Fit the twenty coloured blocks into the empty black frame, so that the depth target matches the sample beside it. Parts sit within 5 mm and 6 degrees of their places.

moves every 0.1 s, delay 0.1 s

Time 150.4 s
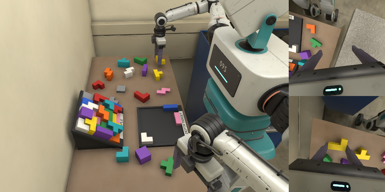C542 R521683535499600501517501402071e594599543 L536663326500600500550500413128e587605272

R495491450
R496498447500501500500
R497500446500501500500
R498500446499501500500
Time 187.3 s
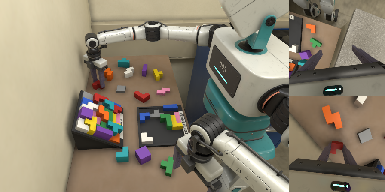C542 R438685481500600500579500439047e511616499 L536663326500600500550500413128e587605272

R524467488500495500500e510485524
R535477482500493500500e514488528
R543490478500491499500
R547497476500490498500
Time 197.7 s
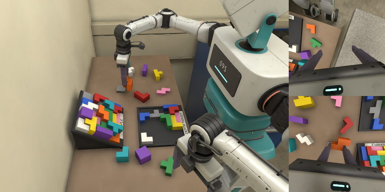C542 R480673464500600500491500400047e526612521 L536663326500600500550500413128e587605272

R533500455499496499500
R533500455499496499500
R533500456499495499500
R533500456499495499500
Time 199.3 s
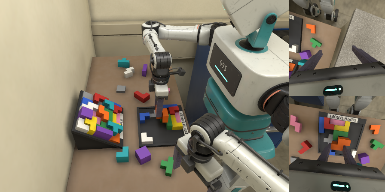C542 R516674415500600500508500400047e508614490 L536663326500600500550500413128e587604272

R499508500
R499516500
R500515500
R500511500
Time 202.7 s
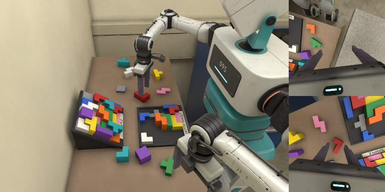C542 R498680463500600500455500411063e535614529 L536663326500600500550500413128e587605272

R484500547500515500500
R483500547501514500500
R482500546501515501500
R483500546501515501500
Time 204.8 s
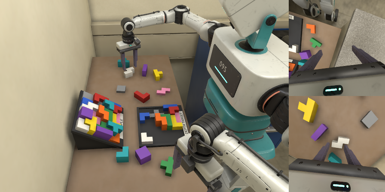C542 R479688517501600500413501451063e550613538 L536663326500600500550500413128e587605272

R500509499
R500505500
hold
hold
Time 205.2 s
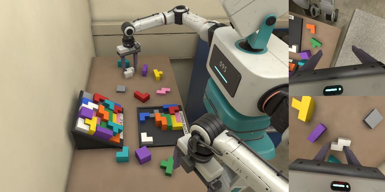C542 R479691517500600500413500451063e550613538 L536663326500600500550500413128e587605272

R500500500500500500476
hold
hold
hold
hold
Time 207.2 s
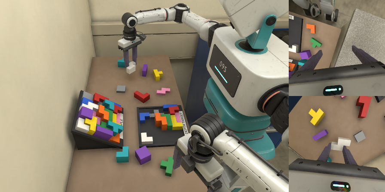C542 R482673500500600501440501420047e547611536 L536663326500600500550500413128e587605272

R510500455499468500500e484498492
R510500455499468499500
R509499455500467499500
R510501455500467500500
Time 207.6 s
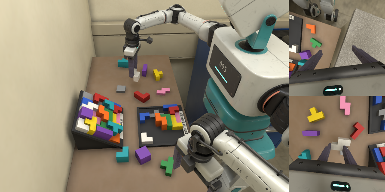C542 R487673480500600500487500401047e539611532 L536663326500600500550500413128e587605272

R510501455499467500500
R509500455499467500500
R509499455500468500500
R510499455500468500500
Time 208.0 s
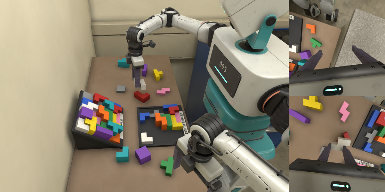C542 R491673460500600500538500408047e528612523 L536663326500600500550500413128e587605272

R509500455499467500500e475501472
R509500455499467500500e476498471
R510500455499468500500
R510500455500468500500
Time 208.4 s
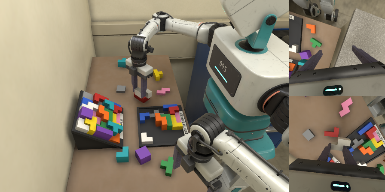C542 R495673440500600500579500438047e517613509 L536663326500600500550500413128e587605272

R509500455500467500500
R509500456499468500500
R509499460499471500500
R508500466500475500500
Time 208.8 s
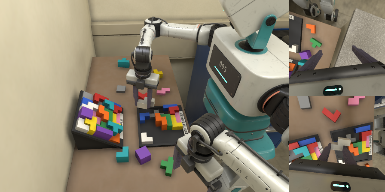C542 R500673420500600500599500483047e509613492 L536663326500600500550500413128e587605272

R505500476500483500500
R503500485499490500500
R501501494499495500500
R500502499
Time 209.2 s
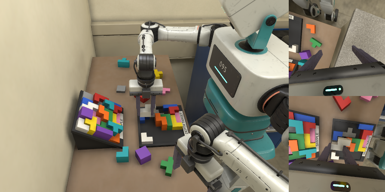C542 R502673410500600500600500507047e507614485 L536663326500600500550500413128e587605272

hold
hold
hold
R500509500
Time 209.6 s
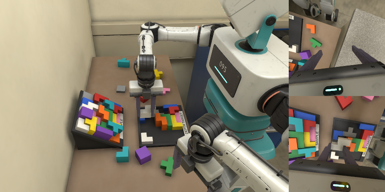C542 R502674410500600500600500507047e507614485 L536663326500600500550500413128e587605272

R500517500
R500515500
R500510500
R500511500e500501500
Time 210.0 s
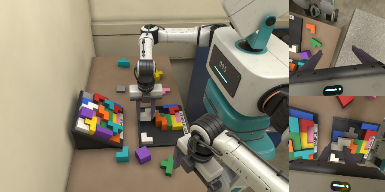C542 R502680410500600500600500507047e507617485 L536663326500600500550500413128e587605272

R500513500
R500512500
R500513500
R500514500
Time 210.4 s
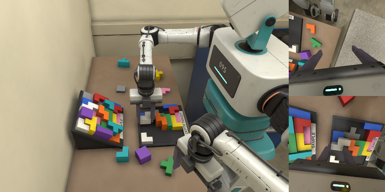C542 R502686410500600500600500507047e507619485 L536663326500600500550500413128e587605272

R500512500
R500509500
R500505500
R500502500
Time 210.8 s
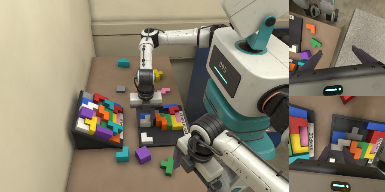C542 R502690410500600500600500507047e507621485 L536663326500600500550500413128e587605272

hold
hold
R500501500500500500514
R500501500500500500509
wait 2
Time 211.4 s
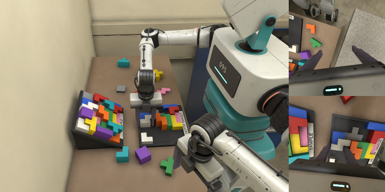C542 R502690410500600500600500507059e507621485 L536663326500600500550500413128e587606272

R500493500
R500482500
R498477496
R495479490
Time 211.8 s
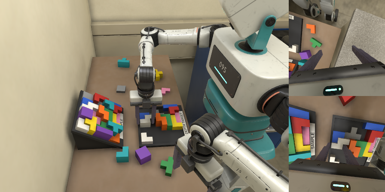C542 R501684410500600500600500507056e507618485 L536663326500600500550500413128e587605272

R490485481
R484493472500501500497
R480499466
R479500463
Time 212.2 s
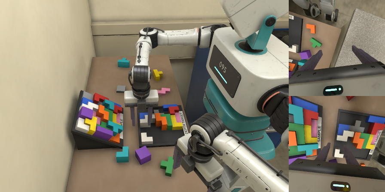C542 R495680398501600501600499506053e505616472 L536663326500600500550500413128e587605272

R479500462499501501488
R478500461
R479501464e504495460
R482501468e506495464
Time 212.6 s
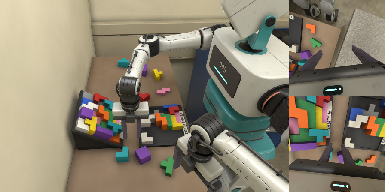C542 R486680382501600500600499506041e506615454 L536663326500600500550500413128e587605272

R486502475e506497471
R491504484
R494503492500501501497
R497501497500501501497
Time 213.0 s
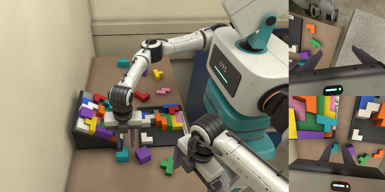C542 R482681374500600501600499505041e508614444 L536663326500600500550500413128e587605272

hold
hold
hold
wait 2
R500510500
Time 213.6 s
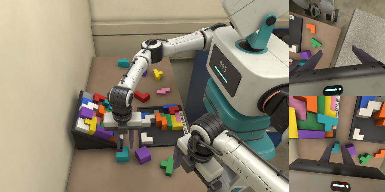C542 R482681374500600500600500505038e508614444 L536663326500600500550500413128e587605272

R500519499
R501520499
R501515500
R500508500
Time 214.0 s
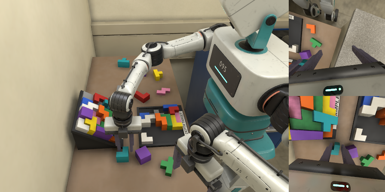C542 R482689374500600500600500505038e509619444 L536663326500600500550500413128e587605272

R499502500
hold
R500500500500500500477
hold
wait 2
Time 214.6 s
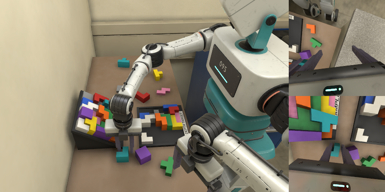C542 R482689374500600500600500505027e509619444 L536663326500600500550500413128e587605272

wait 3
R500499500500500500490
hold
hold
R500500500
R500498500
R500489501
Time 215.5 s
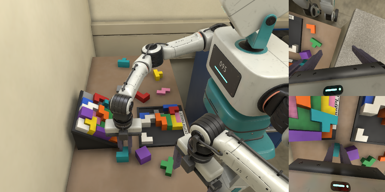C542 R482689374500600500600500505022e509619444 L536663326500600500550500413128e587605272

R500477503500498500500
R503466512500492500500
R506461522500486499500
R510469535500478499500e491483538
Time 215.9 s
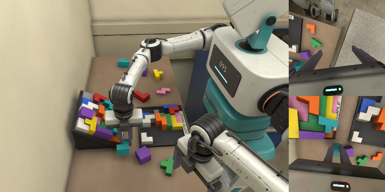C542 R483675379499600500599501516022e506613450 L536663326500600500550500413128e587605272

R514481543500472499500
R518491545500469499500
R520498545501468499500
R523501543501468499500
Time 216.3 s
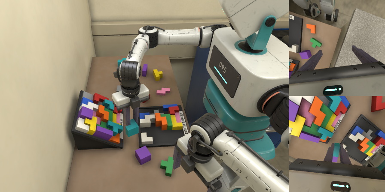C542 R490670398499600499581501558022e504611472 L536663326500600500550500413128e587606272

R526501540501468499500
R529501539501468499500
R531501537501468499500e510500539
R534501535501468499500e511499534
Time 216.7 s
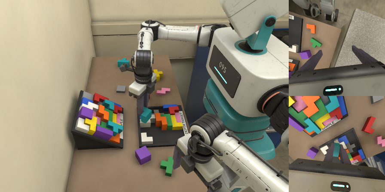C542 R502670415499600499544501590022e508611490 L536663326500600500550500413128e587605272

R536501533501469499500e512499532
R535503529501472499500
R531505523501476499500
R523508516501483499500
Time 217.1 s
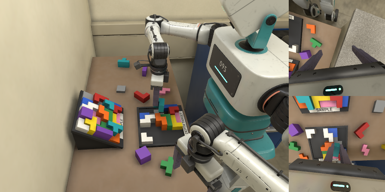C542 R517671428499600500503500600022e513612503 L536663326500600500550500413128e587605272

R514508509500489499500
R507506504
R502504501500499499500
hold
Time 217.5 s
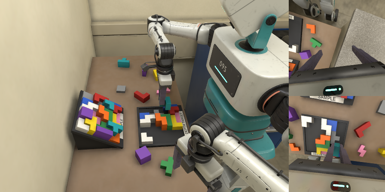C542 R521674431500600500493500600022e515613505 L536663326500600500550500413128e587605272

hold
hold
R500508500
R500516500
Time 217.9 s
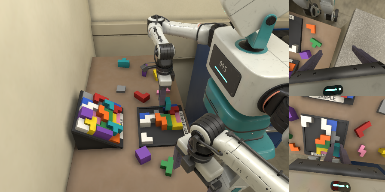C542 R521675430500600500493500600022e515614505 L536663326500600500550500413128e587605272

R500515500
R500511500
R500512500
R500514500
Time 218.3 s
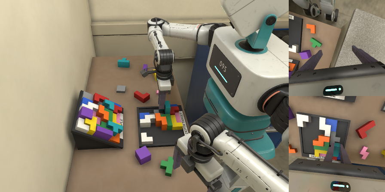C542 R521682430500600500493500600022e515618506 L536663326500600500550500413128e587605272

R500515500
R500514500
R500510500
R500505500
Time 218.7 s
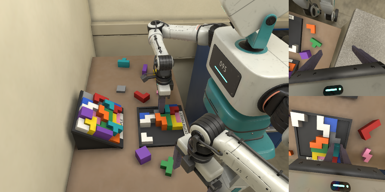C542 R521687430500600500493500600022e516621506 L536663326500600500550500413128e587605272

hold
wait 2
R500500500500500500515
R500500500500500500509
hold
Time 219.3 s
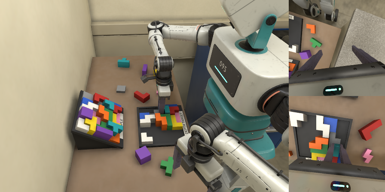C542 R521688430500600500493500600026e516621506 L536663326500600500550500413128e587605272

hold
R500494500
R500485500
R499481501500501500500
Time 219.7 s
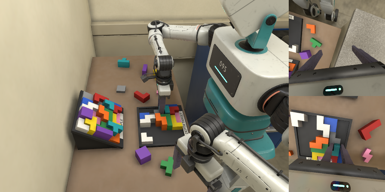C542 R521685430500600500493500600031e515619506 L536663326500600500550500413128e587605272

R498484502
R493490506500506500500
R485496514500515500500
R476499521500523500506
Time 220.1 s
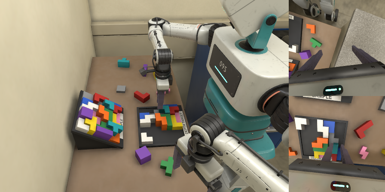C542 R517680434500600500505500600031e517617509 L536663326500600500550500413128e587605272

R470500526500528500500
R467501529500531500515
R465501530501532500500
R465500530501532500514e512494515
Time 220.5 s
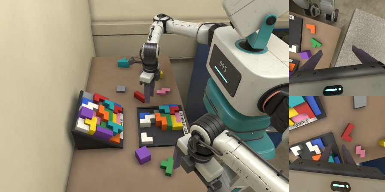C542 R503680446500600500549500587046e524616518 L536663326500600500550500413128e587605272

R466500530500532500500
R466499530500532501507
R466500530501532501500
R466500530501532500500
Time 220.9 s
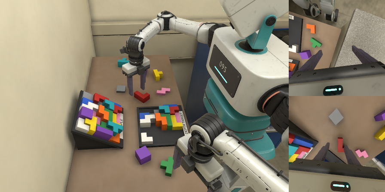C542 R487680460500600500585500552063e528615523 L536663326500600500550500413128e587605272

R466500530500531500500
R468500528500529501500
R471501525501527501500
R477502519501521501500
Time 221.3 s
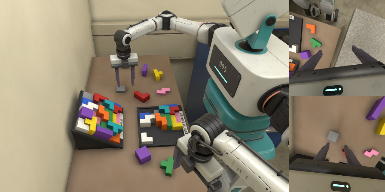C542 R473680472501600500600499509063e528615523 L536663326500600500550500413128e587605272

R485503512501513501500
R492502507500507501500
R497501503
hold
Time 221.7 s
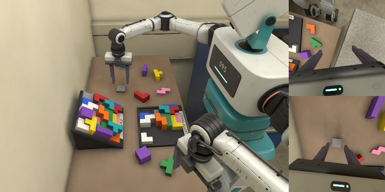C542 R469681476500600499600500496063e528615522 L536663326500600500550500413128e587605272

hold
R500508500
R500516500e499501499
R500521500
